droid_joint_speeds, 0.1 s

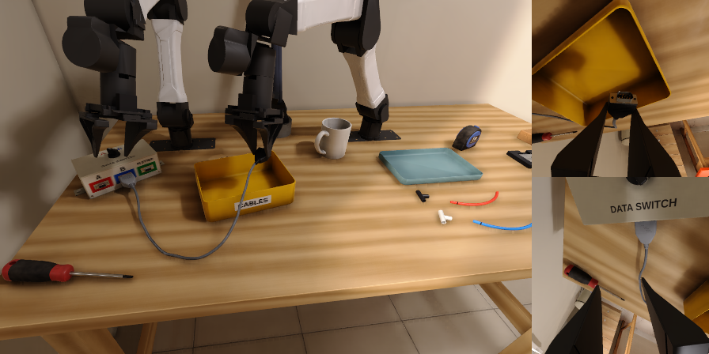R joints -10 -18 121 54 95 -48, 308 -389 127, 38 -15 -91, -53 77 -35, 52. L joints 60 36 58 69 104 26, 307 -85 111, 34 -12 -93, 51 85 8, 30. Camera 809 -144 407, -80 11 -59, 13 99 2

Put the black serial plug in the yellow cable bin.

[0.00, 0.00, 0.00, 0.00, 0.00, 0.00, 0.31, 0.23, 0.00, 0.06, -0.15, 0.23, 0.70, 0.73]
